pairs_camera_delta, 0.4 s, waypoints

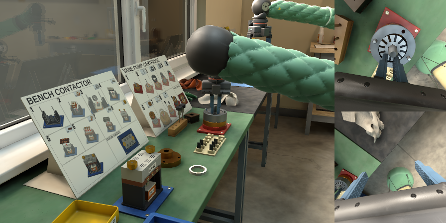R 440 -289 1543, 1 96 30, 87 -15 47, 110. L 194 -5 1287, 1 95 30, 99 4 -15, 14. Camera 474, -1 -95 -30

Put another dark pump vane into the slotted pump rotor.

R: position x=+0 y=+0 z=+0 rotation rx=+0.0 ry=+0.0 rz=-0.1 | L: position x=-5 y=-1 z=-42 rotation rx=-0.3 ry=-16.6 rz=-5.3 grip=+1
